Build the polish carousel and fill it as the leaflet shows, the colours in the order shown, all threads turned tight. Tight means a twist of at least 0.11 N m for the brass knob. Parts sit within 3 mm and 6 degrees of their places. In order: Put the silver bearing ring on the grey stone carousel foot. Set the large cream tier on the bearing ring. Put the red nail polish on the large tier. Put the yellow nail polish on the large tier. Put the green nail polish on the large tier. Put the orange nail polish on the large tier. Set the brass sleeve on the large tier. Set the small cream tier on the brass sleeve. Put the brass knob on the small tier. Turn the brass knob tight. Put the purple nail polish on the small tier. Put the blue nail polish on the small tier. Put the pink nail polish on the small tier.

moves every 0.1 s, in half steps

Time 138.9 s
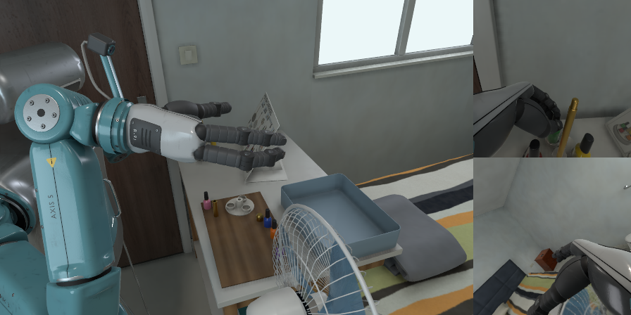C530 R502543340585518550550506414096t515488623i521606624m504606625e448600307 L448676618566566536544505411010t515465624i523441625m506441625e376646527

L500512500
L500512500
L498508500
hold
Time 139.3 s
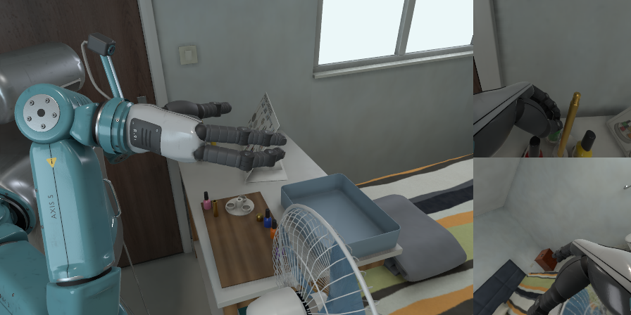C530 R502543340584518550550506414096t515488623i521606624m504606625e448600307 L448678618566565536544505411010t515465624i523441625m506441625e376647526

L500502500
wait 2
L500500500t500491497i500504499m500505498
Lt500497499i500501499m500502499
Lt500501500i500499500m500499500
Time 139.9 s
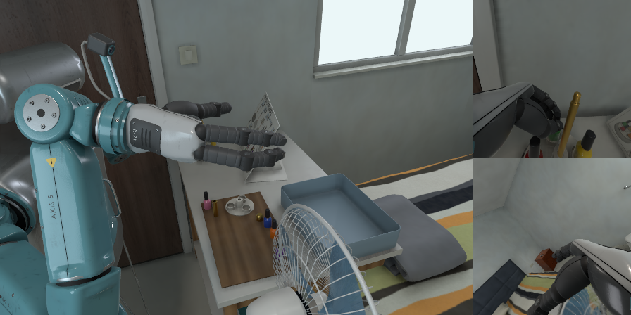C530 R502543340584518550550506414096t515488623i521606624m504606625e448600307 L448678618566566536544505411011t515466624i524440625m506440625e376647526

Lt500501500
Lt500502500i500498500m500498500
Lt500502500i500498500m500497500
Lt500503500i500496500m500496500
L500498500
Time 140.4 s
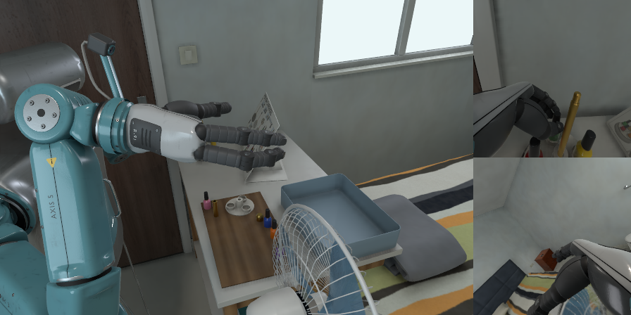C530 R502543340585518550550506414096t515488623i521606624m504606625e448600307 L448678618566566536544505411017t515469624i524437625m506437625e376647526

Lt500502500i500499500
L496492498t500502500
L490480496i500500501
L484464490
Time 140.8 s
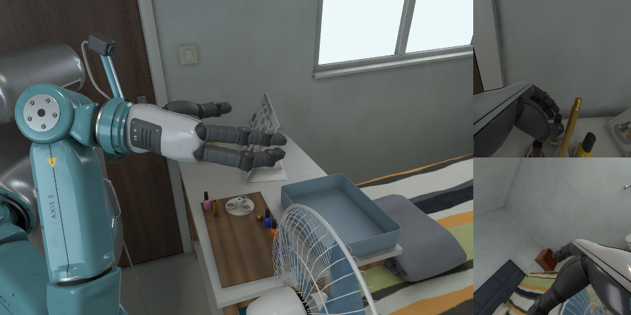C530 R502543340584518550550506414096t515488623i521606624m504606625e448600307 L447676618566566536544505411021t515471624i524436625m506435625e375646526

L476444486i500499500
L474436476t500503500i500496500m500496500e456488501
L481438462e458492495
L497450442500502500500e466502485
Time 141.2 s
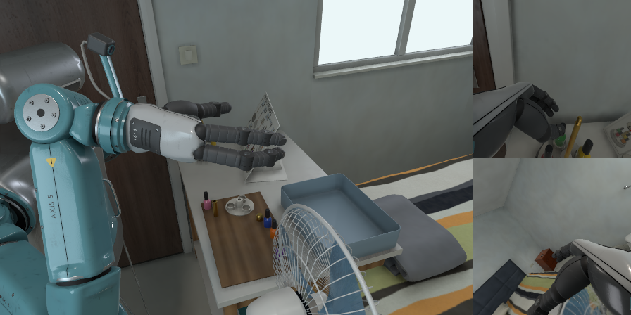C530 R502543340585518550550506414096t515488623i521606624m504606625e448600307 L443664612566566537544505411027t515473624i524432626m506432625e367645526

L515470420500506498500e476514478
L532490405498508498500e486524472
L540504397498508498500e497528468
L546510395498508498500e505530468
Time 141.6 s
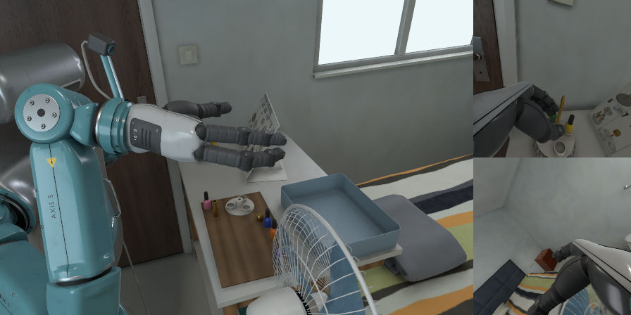C530 R502543340585518550550506414096t515488623i521606624m504606625e448600307 L449660591569565533540504408028t515474624i524432626m506431625e363649520

L548512395500506498500e511530470
L548512397500506498500e515528470
L548512397498508498500e519526470
L546514397498508500500e523526470
